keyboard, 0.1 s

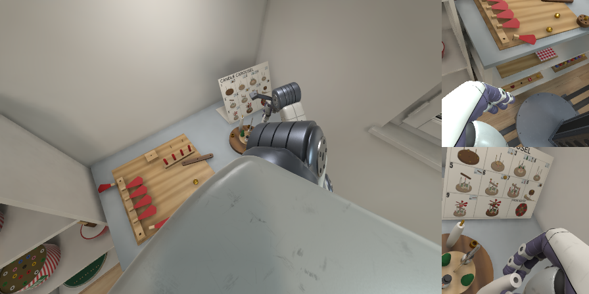R 216 493 521, -1 100 1, 19 0 98, 14, tips 16 30 125, 24 60 126, 7 58 125, -10 42 57, -22 42 52. L -262 515 -301, 68 74 1, 41 -37 -83, 96, tips 15 12 123, 21 -106 124, 4 -106 125, -13 -107 122, -28 -104 102. Base. Head -58 55. Camera 1522, 0 82 57, 100 0 0

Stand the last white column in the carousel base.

R> f4 j1 x14
